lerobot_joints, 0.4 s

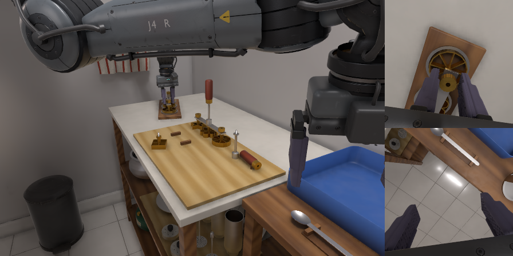R joints 20 1 21 82 15 -99 72, 529 -377 238, 9 13 -99, 96 -28 5, 94. L joints 20 73 -78 83 -32 -9 -162, 237 537 75, 0 0 -100, -96 -28 0, 31. Torso joints 658. Base. Camera 347 -641 417, 0 92 -38, 100 -1 -3
{"right_j1.pos": 19.7, "right_j2.pos": 0.5, "right_j3.pos": 20.7, "right_j4.pos": 81.8, "right_j5.pos": 14.5, "right_j6.pos": -98.6, "right_j7.pos": 71.9, "right_grip.pos": 100, "left_j1.pos": 19.9, "left_j2.pos": 73.4, "left_j3.pos": -78.1, "left_j4.pos": 82.5, "left_j5.pos": -31.7, "left_j6.pos": -9.1, "left_j7.pos": -162.2, "left_grip.pos": 33, "t1.pos": 657.6, "forward.pos": 0.0, "left.pos": 0.0, "turn_left.pos": 0.0}

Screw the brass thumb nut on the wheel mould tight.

{"right_j1.pos": 19.7, "right_j2.pos": 0.5, "right_j3.pos": 20.7, "right_j4.pos": 81.8, "right_j5.pos": 14.5, "right_j6.pos": -98.5, "right_j7.pos": 71.9, "right_grip.pos": 100, "left_j1.pos": 15.9, "left_j2.pos": 73.4, "left_j3.pos": -72.7, "left_j4.pos": 82.6, "left_j5.pos": -32.8, "left_j6.pos": -9.6, "left_j7.pos": -128.6, "left_grip.pos": 33, "t1.pos": 657.8, "forward.pos": 0.0, "left.pos": 0.0, "turn_left.pos": 0.0}
